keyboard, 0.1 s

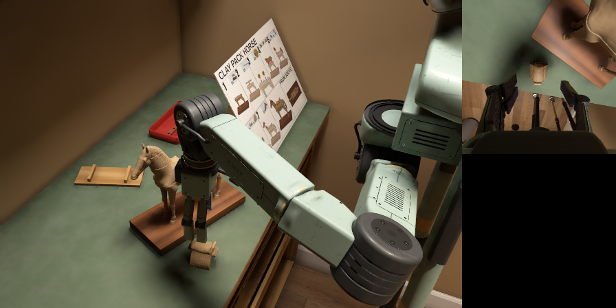R -43 670 668, 0 100 0, 22 0 98, 79. Base. Camera 792, 1 60 80, 100 -2 0

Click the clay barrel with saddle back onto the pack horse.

> f11 w1 e1
